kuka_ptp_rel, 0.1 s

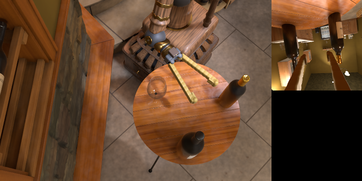R joints -20 8 145 115 74 -156, 481 464 1137, 15 99 -6, -99 15 0, 98. Camera 990 540 2320, -25 -23 -94, -67 74 0

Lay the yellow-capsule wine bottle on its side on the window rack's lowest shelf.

PTP_REL {A1 0.55, A2 2.13, A3 0.15, A4 -3.50, A5 2.59, A6 -1.68}
GRIP(102.4)
